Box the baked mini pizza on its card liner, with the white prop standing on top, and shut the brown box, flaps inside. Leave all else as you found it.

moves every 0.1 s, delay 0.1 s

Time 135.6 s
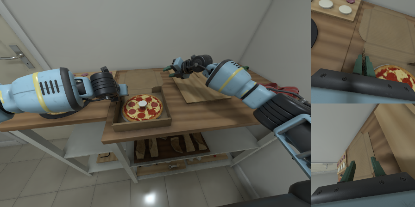C543 R518572400439550562569572509046e590557302 L451585364491571570599499514008e393537281

hold
R500500500 L500496500501500499500
R499502500 L500491500502500497500
R498511500 L500487500503500496500
R497521501e498506499 L500486500502500495500
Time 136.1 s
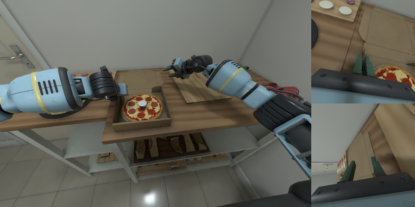C543 R517573400440550562569572509046e590558302 L451583364492569572599497514008e392536280

R495525502 L500488500502500494500
R492524502 L500491500502500494500
R485516505 L500495500
R479504508 L500498500500500498500
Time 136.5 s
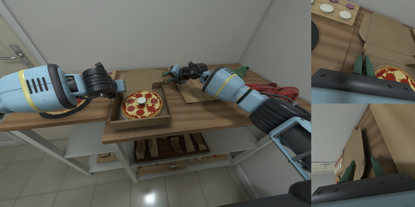C543 R515583401440550562569572509046e588561302 L451579364496567574599491513008e390536278

R479499508
R482499507502500500500
R490496503510493500500
R498494498517486500500
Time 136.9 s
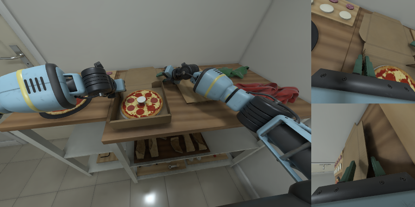C543 R506583405438548562569572512046e579562305 L451579364497567574599490513008e390536278

R503489497515483498500 L501502499
R502481498509480496500 L501505499498500501500
R499476496505480495500 L500509499497500503500
R499477495505484494500 L500513499496501505500
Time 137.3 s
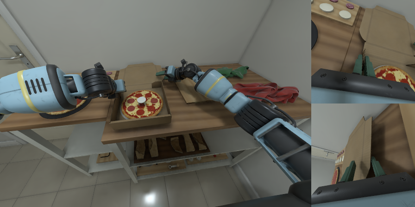C543 R506577404424540551563564543046e576561305 L451580364496568573599491514008e391537279

R500478494507486494500 L500514499496501505500
R502477494507486494500 L501511499496501505500
R501477492507486494500 L500508499
R501476491507486493497
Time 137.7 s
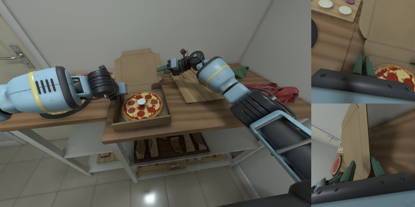C543 R507569402419543539558555559046e573556307 L451584364493571570599497514008e392537280

R502477489507486492500 L501503499500500502500
R502476487507485491497
R503477485508484490500
R503476482508484490497
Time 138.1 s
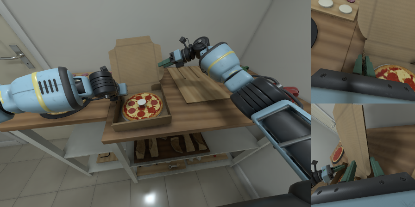C543 R508558396417551524547540579042e567543309 L451585364492571570599498514008e393537280

R504477480509483489500
R505478478510483487496
R505480476511483485500
R506481474512482484496
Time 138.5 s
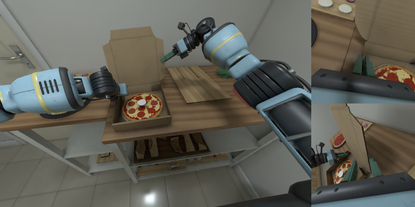C543 R509548387423563512531520593036e568534308 L451585364491571569599498514008e393538280

R507482472513482483500
R507483470515482482494
R507485468516481481500
R507487466518481479474
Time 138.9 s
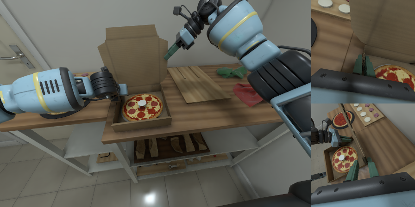C543 R512540374440579509506494600026e575529306 L451585364491571570599499514008e393537281

R506491476514486484500
R502495493506494493500
R500498504
R500499507 L498501501500500501518
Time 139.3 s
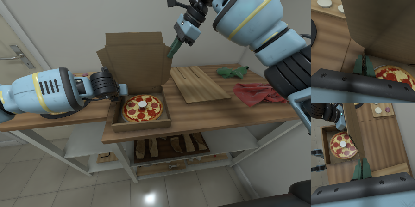C543 R513537367453587513487479597002e578526306 L451585364492571570599498513008e393538281

R500499505 L500501501501500502500
R500501503 L502500500
L504487491e500489499
Re501500500 L505466478500500500508e493477493
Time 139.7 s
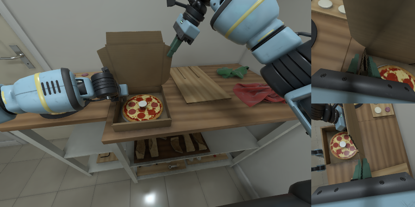C543 R514537368453588512487480597002e576525306 L452585364490571570599500513026e393536280

L502456472498501492500
L497460474493504480500
L489464477491506473500
L481465478491506470500
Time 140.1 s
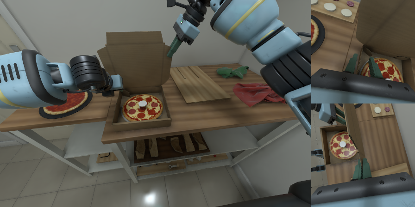C543 R514537368453587512488480597002e576525306 L451568353507575566598482510034e381531271

L477465478490506470500
L476465480490506470500
L480467484491507470500
L486470489491506470500
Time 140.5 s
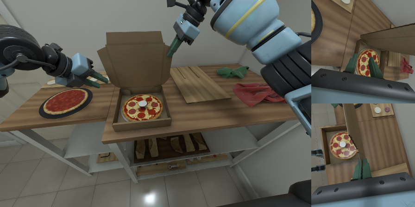C543 R514537368453587512488480597002e576525306 L443554344541573554585447508034e370534259

L493472494486503471500
L500475499479499475500e505500508
L506477503473496477500e511494516
L509477507472496478500
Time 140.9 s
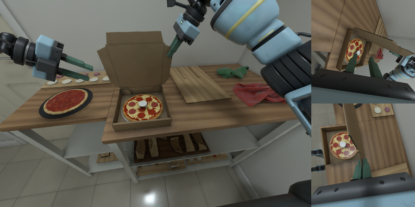C543 R514537368453587512488480597002e576525306 L440541341573558535553419525034e369536257

L509478511472496478500
L509478513472496478500
L509479515472496478500
L509479516472496478500
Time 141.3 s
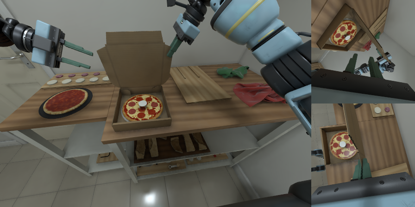C543 R514537368453587512488480597002e576525306 L443532345587544520526423558034e375536265

L509480517472496478500
L509481517472495478500
L508482515472495478500
L506483513473496478500
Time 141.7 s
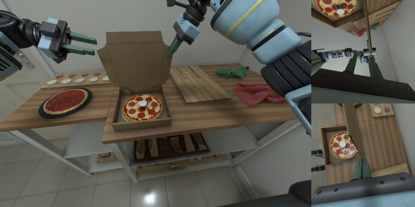C543 R514537368453587512488480597002e576525306 L447522353598516511497455589034e384538274

L503489510480497484500
L501495504491499493500
hold
hold
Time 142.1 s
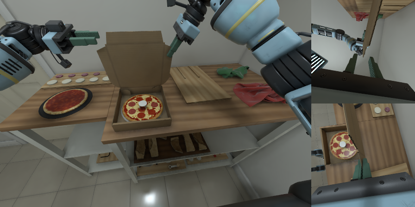C543 R514537368453587512488480597002e576525306 L449518357599500512488480597034e386540276

hold
hold
L513500502499500500500
L525499504
L528498505499501500500
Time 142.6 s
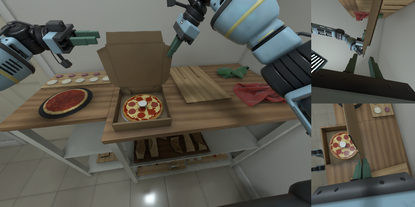C543 R514537368453587512488480597002e576525306 L451518357599500513488480597034e387540276

L522498504498501500466
L512499502
hold
L500500500
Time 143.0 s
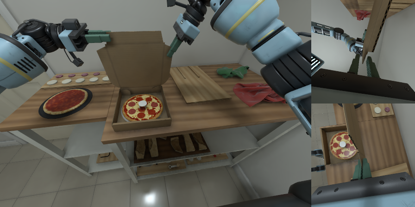C543 R513537368453587512488480597002e576525306 L460517358599500511489482598014e391540279

hold
hold
L500501499503500500500
L501502496516500502500
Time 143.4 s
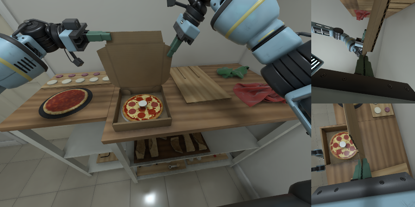C543 R514537368453587512488480597002e576525306 L460517358599500512488481598002e390540279

L501503493530500503500
L501504492537501504500
L501505492538501504500
L501507493539501505500
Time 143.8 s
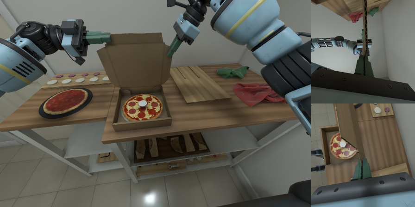C543 R514537368453587513488479597002e576525306 L460518356599500513490441580002e388545277

L501507494539501505500
L501508495538501505500
L501508496538501504500
L500509498539501505500e502510500
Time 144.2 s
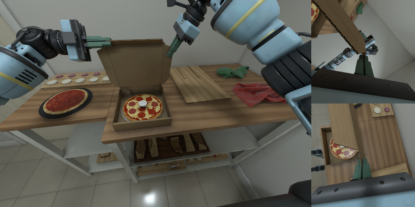C543 R514537368453587513488479597002e576525306 L461521353599500513496406534002e387551276

L500509499539501505500e503509501
L500509500538501505500
L500509501538501505500
L500508503539501505500
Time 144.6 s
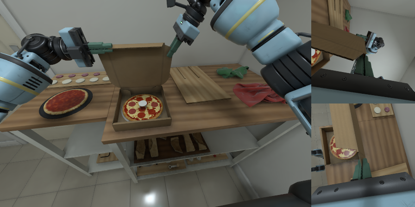C543 R514537369453587513488479597002e576526306 L461525353599500513502401485002e388554276

L500507504539501505500
L500507504538501505500
L499506504536501505500
L500504503524501503500
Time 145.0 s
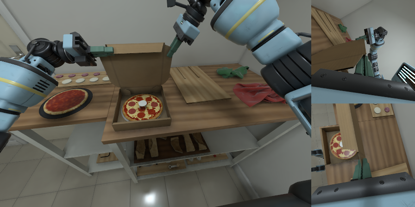C543 R514537368453587513488479597002e576525306 L461529355599500512508426433002e392559278

L500501501
L501497497486500499500
L501494494466500497528
L501491493456501495500
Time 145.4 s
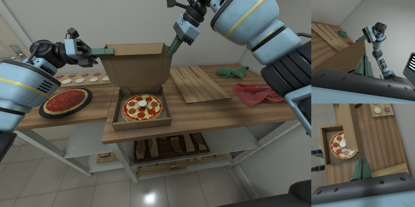C543 R514537369453587513488479597002e577526306 L461529355599499512509434425002e392560278

L499491494453501494500
L492492496458500495500
L484492497466500497500
L474494496477500498500
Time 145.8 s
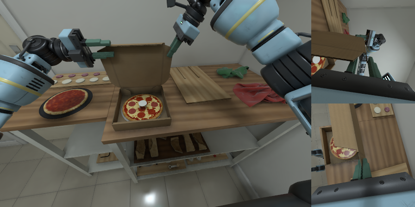C543 R514537369453587513488479597002e576525306 L458525353599500512501401488030e387554276

L469498495489500501500
L471503498505500512500
L477506501519500525500
L481508503525500531500
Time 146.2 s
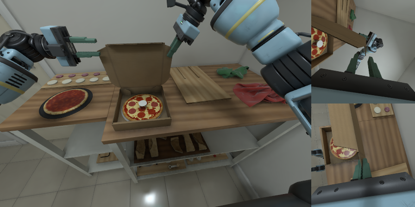C543 R514537369453588513488479597002e577525306 L446525352599512512512401494030e384547274

L482509505525500532500
L485510506525500531500e494475494
L488509507526502530500
L492508506524511528500
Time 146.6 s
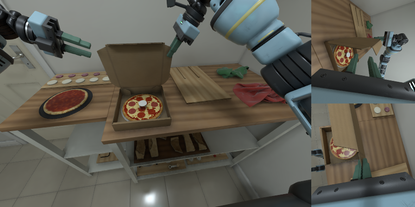C543 R514537369453587513488479597002e576525306 L439529354584549525555427459030e381536272

L496507505521521525500
L498509506520527524500
L497509506520528524500
L497509506520527524500
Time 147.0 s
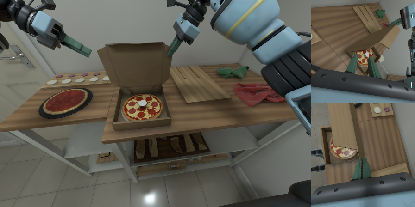C543 R514537368453587513488479597002e576525306 L437532356568571521555469423030e390528278

L496508506520527524500
L496507505519528524500
L499504504518526523500
L510503503512516514500
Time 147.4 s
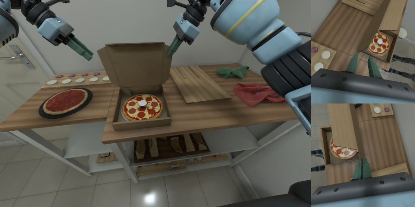C543 R514537369453587513488479597002e576525306 L435535359547586520522510403030e396523280

L520501503
L525501504
L525500503500500500470
L516500501
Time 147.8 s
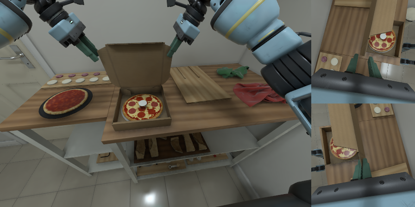C543 R514537368453587513488479597002e576525306 L444536360542588522511519402028e401523282

hold
hold
hold
L500500500
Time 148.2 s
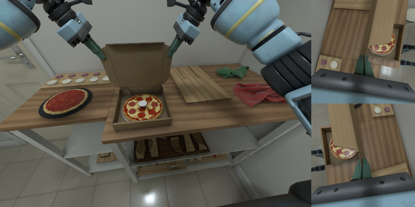C543 R514537368453587512488480597002e576525306 L447536360542588523511520403002e401523282

hold
hold
R499501496500515502500 L501501496500485497500
R499501492500529505500 L502502493501471494500
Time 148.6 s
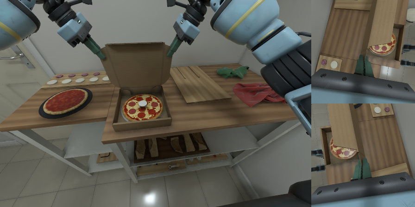C543 R514537368453587512488480597002e576525306 L447536360542588523511520403002e401523282

R499502491500536506500 L503502492501465493500
R497501494498539507500 L504502494499461493500e482498488
R496500498496541507500 L505501499497459493500e493490492
R494499500494541506500 L505500502495459493500e504488499
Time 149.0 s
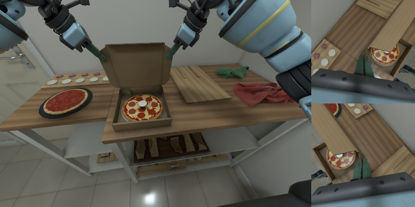C543 R513538365458583537545484588002e588528303 L448536358532583546565516425002e389524276

R493499501495540506500 L506500503496460493500
R493499500496539505500 L506500502497461494500
R492500498498539505500 L507501500499461495500
R492500498499540505500 L508501500500460495500
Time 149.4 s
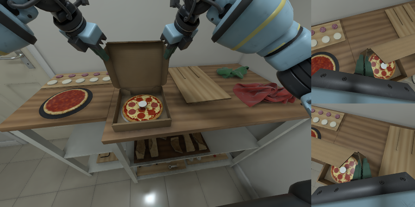C543 R511538365474583549584494554002e584525304 L450536358513583554594506467002e393521277

R493501493502534506500 L508503495504466495500
R496504485508524506500 L507505487509476497500
R499508476514514505500 L505510478515485499500
R501513470519506505500 L505515471520493501500
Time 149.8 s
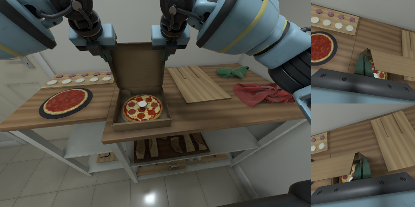C543 R509539361496577564600501505002e580523304 L453537354490577563598499518002e395518278

R503518467523502505500 L504520467523497502500
R504522467524501504500 L504524467524499503500
R504526468524500504500 L504527469524499503500e490517498
R503527472523499505500e505516501 L503529473523499503500e497517503
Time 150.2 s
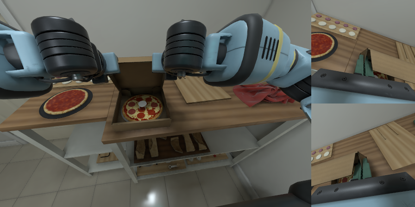C543 R510547347495548587600505503002e588531304 L455546340485548586598494520002e388524275

R502526476518499504500e500504502 L503527478519500502500e501516505
R502523481509498504500e498497500 L502524483509500501500e504507505
R501522485e499497501 L502522487501501500500e505499503
R501524487496497502500e499496500 L502524489497501499500e505495502
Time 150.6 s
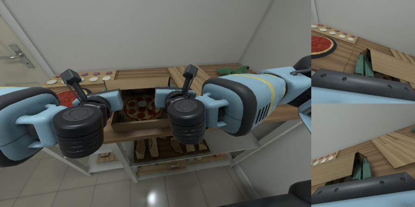C543 R511557338494524597600507505002e587531304 L457556330485525596598492518002e389528276

R501524490e501497498 L501523492497501498500e504498502
R500514495e503498499 L500513497e501498500
R500509497495497500513e506497498 L499508500495501501513
R501511496493495494500e505488496 L499510499492504506500
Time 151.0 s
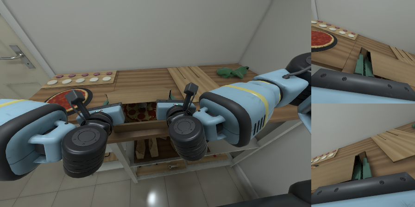C543 R511564334492525597600508506002e585529304 L457563327486525596598491516003e390527277

R501516495491494491500e506484496 L500515498490505507500
R501520497490496494500e504493497 L499521498489503504500
R507521500489500498500 L493521498489499500500
R523512504491505499500 L478512497492495499500
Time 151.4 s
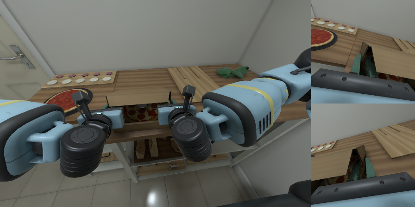C543 R512571332489538592599500512016e588526303 L457570326489538592599500512015e388527276

R533497504491507499500 L469497495491493499500
R526481498484504498500e534496484 L475481490484496497500e474495475
R517469492477502498500e530499485 L485469487477499496500e478488476
R510461490477496494500e521491487 L493462487477501496500
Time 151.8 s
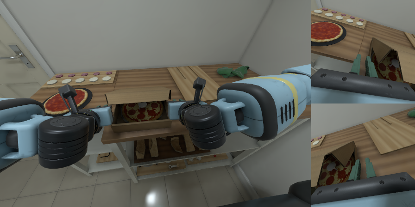C543 R523567332496556583600500505016e601526297 L446567323484556581598500519015e377525266

R502455490482487488500 L502454490481503497500
R494454490485480484500 L509454492484504497500
R489462490486478483500 L512462494485504497500
R485476493491478482512 L512478504487506498484
